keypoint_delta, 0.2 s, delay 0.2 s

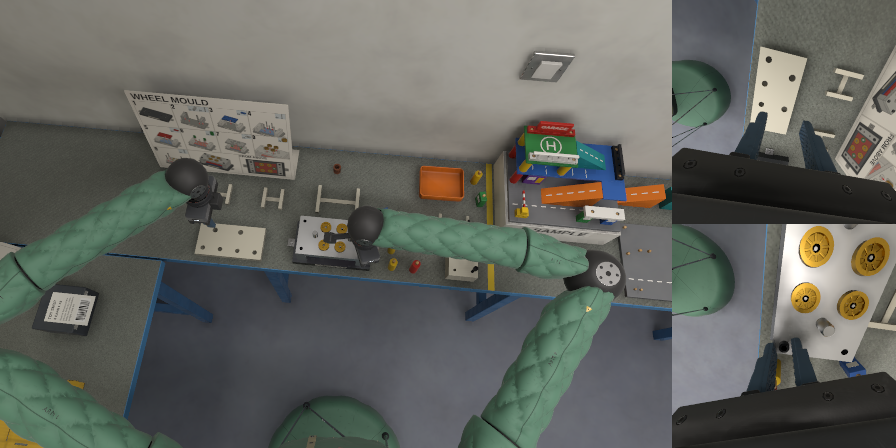R 69 1146 348, 0 100 0, -27 0 96, 20. L -317 1076 428, 1 100 0, 10 0 99, 42. Base. Camera 1248, 0 94 35, 100 0 0

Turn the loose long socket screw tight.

R500501500523501516478501484 L500500500 B500500500
